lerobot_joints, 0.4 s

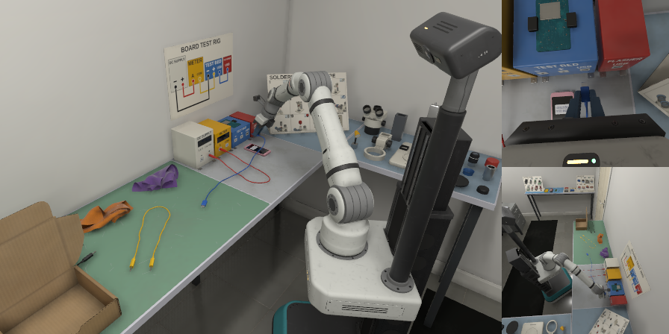R joints 68 45 76 25 41 -54, 383 -651 57, 38 -23 -89, -52 -86 0, 16. Torso joints 385. Base. Camera 299 905 800, 6 -86 -51, -100 -8 2
{"j1.pos": 68.5, "j2.pos": 44.6, "j3.pos": 76.1, "j4.pos": 24.9, "j5.pos": 40.5, "j6.pos": -53.6, "grip.pos": 14, "t1.pos": 385.2, "forward.pos": 0.0, "left.pos": 0.0, "turn_left.pos": 0.0}

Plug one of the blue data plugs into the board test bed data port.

{"j1.pos": 67.9, "j2.pos": 46.3, "j3.pos": 74.5, "j4.pos": 24.9, "j5.pos": 39.9, "j6.pos": -53.2, "grip.pos": 0, "t1.pos": 385.2, "forward.pos": 0.0, "left.pos": 0.0, "turn_left.pos": 0.0}
